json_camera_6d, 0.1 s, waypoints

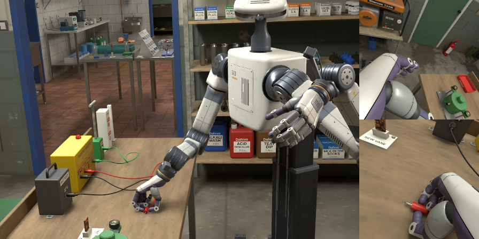R -119 334 1635, -1 100 -9, -99 0 13, 6, tips 17 32 107, 18 62 108, 6 43 74, -10 41 66, -21 39 60. L 232 15 1152, -82 50 28, 8 -39 92, 96, tips 15 12 123, 21 -106 124, 4 -106 125, -13 -107 122, -28 -104 102. Base. Camera 782, -4 -96 -29
{"right": {"position": [-0.119, 0.334, 1.635], "rotation": [-0.133, -0.087, -0.987, -0.991, 0.003, 0.133], "gripper": 0.006, "thumb": [0.017, 0.032, 0.107], "index": [0.018, 0.062, 0.108], "middle": [0.006, 0.043, 0.074], "ring": [-0.010, 0.041, 0.066], "little": [-0.021, 0.039, 0.060]}, "left": {"position": [0.232, 0.015, 1.152], "rotation": [-0.567, -0.773, -0.284, 0.079, -0.394, 0.916], "gripper": 0.096, "thumb": [0.015, 0.012, 0.123], "index": [0.021, -0.106, 0.124], "middle": [0.004, -0.106, 0.125], "ring": [-0.013, -0.107, 0.122], "little": [-0.028, -0.104, 0.102]}, "base": [0.000, 0.000, 0.000]}

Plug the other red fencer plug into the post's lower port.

{"right": {"position": [-0.119, 0.334, 1.635], "rotation": [-0.133, -0.087, -0.987, -0.991, 0.003, 0.133], "gripper": 0.004, "thumb": [0.017, 0.032, 0.107], "index": [0.018, 0.058, 0.108], "middle": [0.006, 0.043, 0.074], "ring": [-0.010, 0.041, 0.066], "little": [-0.021, 0.039, 0.060]}, "left": {"position": [0.232, 0.015, 1.152], "rotation": [-0.567, -0.773, -0.284, 0.078, -0.393, 0.916], "gripper": 0.096, "thumb": [0.015, 0.012, 0.123], "index": [0.021, -0.106, 0.124], "middle": [0.004, -0.106, 0.125], "ring": [-0.013, -0.107, 0.122], "little": [-0.028, -0.104, 0.102]}, "base": [0.000, 0.000, 0.000]}
